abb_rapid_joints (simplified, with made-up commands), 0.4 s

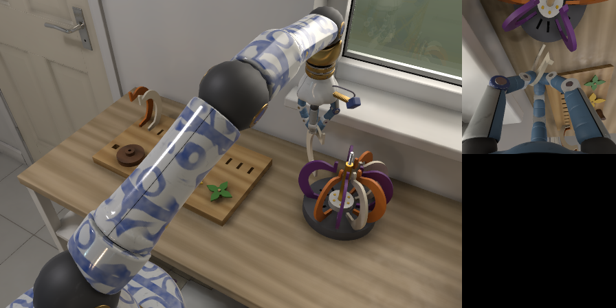R joints 21 51 28 55 -23 75 -133, 665 -97 191, 5 -2 -100, -70 71 -5, 0, tips 0 -13 146, 5 3 145, -5 4 144. Torso joints 572. Base. Camera -81 -342 816, 62 39 -68, 52 -85 -2
MoveAbsJ [21.3,51.4,27.6,55.1,-22.9,75.2,-133.0], v10, fine, tool0;
g_MoveTo 0.4;
Set_thumb [0.0,-12.8,145.8];
Set_index [4.8,3.2,145.4];
Set_middle [-4.9,3.5,144.4];
Set_torso [572.1];
Set_base [0.0,0.0,0.0];

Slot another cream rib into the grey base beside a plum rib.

MoveAbsJ [24.6,55.1,26.8,50.1,-23.3,76.0,-138.4], v150, fine, tool0;
g_MoveTo 15.4;
Set_thumb [0.0,6.5,134.6];
Set_index [-18.1,-10.3,126.2];
Set_middle [16.9,-10.0,127.1];
Set_base [0.0,0.3,0.0];
